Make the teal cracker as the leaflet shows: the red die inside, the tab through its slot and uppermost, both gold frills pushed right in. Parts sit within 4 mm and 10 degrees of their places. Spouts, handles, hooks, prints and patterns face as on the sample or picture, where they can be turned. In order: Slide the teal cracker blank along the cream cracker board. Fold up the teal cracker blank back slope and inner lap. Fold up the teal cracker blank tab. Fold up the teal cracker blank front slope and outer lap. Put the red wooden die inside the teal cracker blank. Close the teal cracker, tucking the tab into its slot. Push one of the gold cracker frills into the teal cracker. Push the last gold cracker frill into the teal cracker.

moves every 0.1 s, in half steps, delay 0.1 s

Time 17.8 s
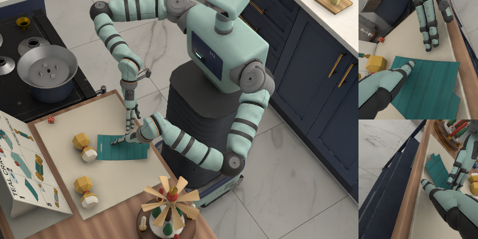C553 R487860523487598517510518402025t547587562i523621581m505629586e456808604 L495860476512598482592482464026t547413563i523379581m505370584e577831452

R462502517m498499499 L442502523499512498500m500503503e439500529
R461500511m498499499 L445502518498512496500m500503504e443496529
R461500506i500501498m497498500 L447502514498510496500m500503504
R465502505m497500498 L454502509498508496500i500501501m500502502
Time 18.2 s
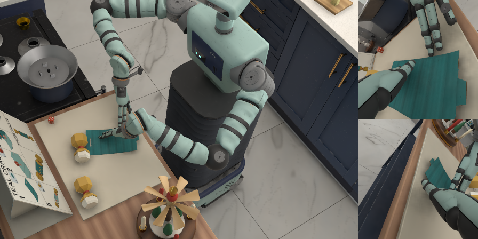C553 R479860525487598517510518402025t547587562i522620582m505630585e456808609 L483860480511598482588482456026t547413563i523377579m504371586e565831457

R473502503m497500497 L466502506498506496500i500501501m500503502
R480500500i500501498m498499498 L477504503498504496500i500501501m500502501
R489494500m499499500 L486502502i500501501m500501500
R496490500 L494496501m500501500
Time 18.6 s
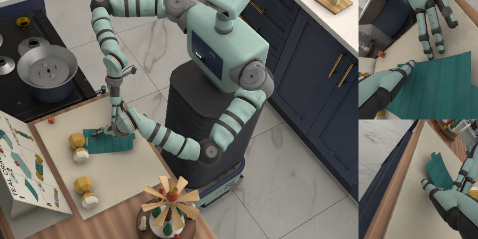C553 R474860525487598518510519402024t547587562i522619583m502629583e456807610 L477860481510598482587483453024t547413563i523379581m504373588e561830460

R498482501i500500499m501500502 L498488501m500501499
R501474502i500500499m501502499 L503478501497500497500m500500498
R497476508499500503500m501501500 L506478508m499499497
R488486518497500503500i500500499m501499502 L511486519496500502500m499497496
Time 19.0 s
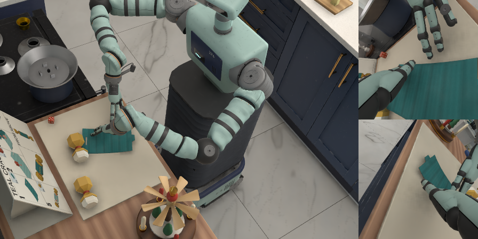C553 R473857526486597518510519402024t547587562i522617586m503630583e456804611 L477857482511597480586481454023t547413563i523379581m504375591e559827460

R478494529498500505500i500503496 L516496530496500506500
R464498542497500508500m500498503 L519500542496500506500
R453498551493500510500m500500501 L522500549495500509500
R449498558493500510500 L524500555493500510500m500497496
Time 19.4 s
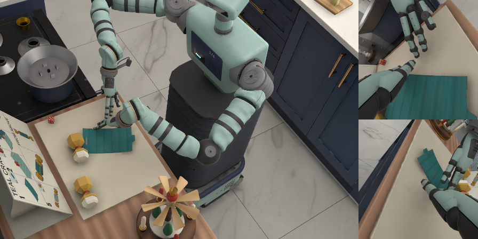C553 R465856534481597514509516402023t547587562i522618585m504629585e457803623 L480857490505597477588484454023t547413563i523379581m504375590e561830459

R451498557493500510500 L524502555493500510500
R458498549495500509500 L520500546495500509500
R468498536497500508500 L515500535498500505500
R479498522 L512500523499500503500
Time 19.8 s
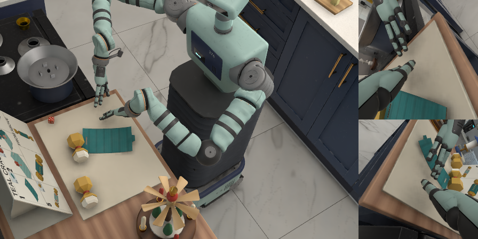C553 R455856545475596510508512401024t547587562i522618585m504629585e460801636 L484857500499596473588488455023t547413563i523379581m504374590e562832460

R490498511499500503500 L507500512
R498496505 L504498505
hold
hold
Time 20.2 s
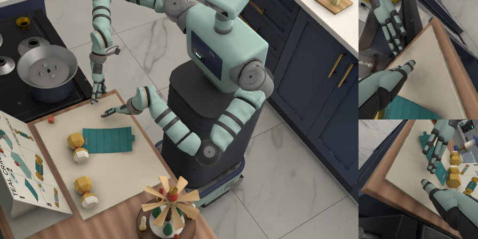C553 R453856547474596509508512401024t547587562i522618585m504629585e461800638 L485858502499596472588488455023t547413563i523379581m504374590e562832461

hold
R502498499
L502498499498500501500
L504498498
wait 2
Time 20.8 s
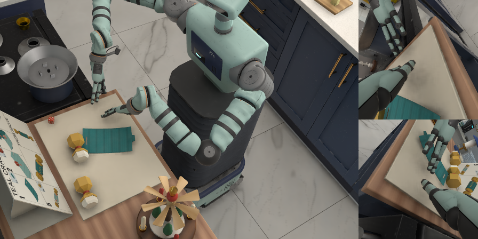C553 R453856547474596509508512401024t547587562i522618585m504629585e461801638 L485858502499596471589488455023t547413563i523379581m504374590e562832461

hold
R510496489499500498500 L504488498
R517494475498500496500 L507478497e501498497
R528494459498500496500 L522478486
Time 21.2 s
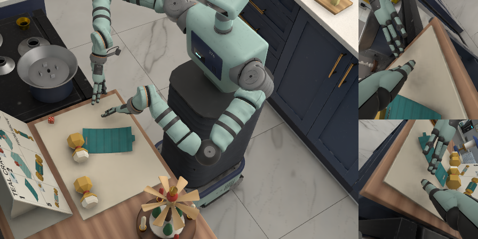C553 R455856544475596509508511401024t547587562i522618585m504629585e460801635 L485856502499596472589488455023t547413563i523379581m504374590e562832460

R540494441497500493500 L540482471500502500500
R548490426496500491500 L558488457
R555490417498500490500 L568492450500502500500
R558490413495500489500 L573492448502502499500
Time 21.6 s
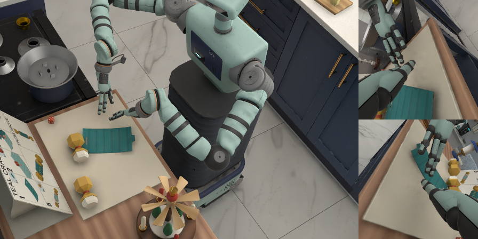C553 R465855528482598507509509401024t547587562i522618585m504629585e456805620 L496853493498596471588488454024t547413563i523379581m504374590e573831453

R558490413495500489500 L575492447502504499500
R557490416495500489500 L573494448e586496473
R555490417495498489500 L573494448499502498500e587494479
R554492415493498488500 L573492448499502498500e589488483
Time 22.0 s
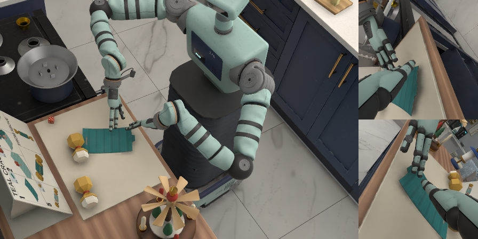C553 R477853509490599505510505401024t547587562i522618585m504629585e457809600 L513852481497596472587489452024t547413563i523379581m504374590e593829446

R555492417493500488500 L570492451499502498500
R548490426496500491500 L560494458
R541492438497500493500 L548494466
R529494457495500493500 L533496477499502498500
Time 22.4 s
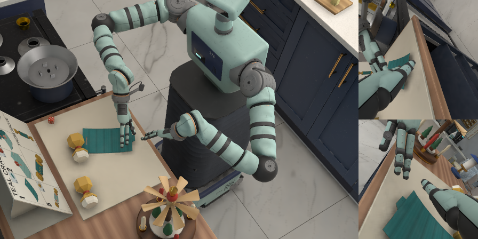C553 R488852491498600502510502401024t547587562i522618585m504629585e461811583 L526851471497596472586489451024t547413563i523379581m504374590e611825444

R517494475496500495500 L523496488
R507496490 L512496497500500500500
L503496501
hold
